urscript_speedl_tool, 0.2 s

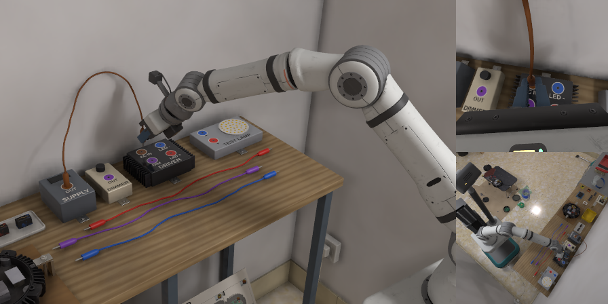R -173 755 1250, -54 75 38, 58 0 82, 11. Camera 850, 2 54 84, 100 -4 0

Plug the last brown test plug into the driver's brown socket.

speedl(in_tool([-0.025, 0.003, 0.058, 0.00, 0.00, 0.00]), a=5)
rq_move(255)
